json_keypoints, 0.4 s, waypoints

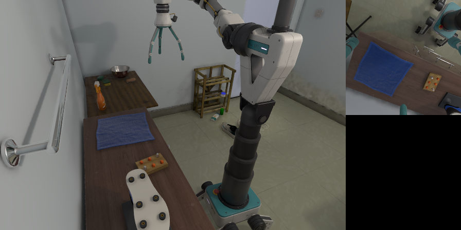R 342 -340 417, 0 0 -100, 0 100 0, 175, tips 0 -96 200, 83 48 200, -83 48 200. Base. Camera 583 626 701, -24 -81 -54, -96 29 0
{"arm": {"points": [342.4, -339.7, 537.0, 342.0, -437.4, 417.2, 342.1, -242.5, 416.8], "thumb": [0.0, -96.2, 199.6], "index": [83.2, 47.9, 199.6], "middle": [-83.2, 48.0, 199.6]}, "base": [0.0, 0.0, 0.000]}

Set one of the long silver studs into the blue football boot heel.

{"arm": {"points": [342.9, -341.6, 536.9, 342.5, -439.0, 416.8, 342.8, -244.1, 416.9]}, "base": [-0.1, 102.2, 0.001]}
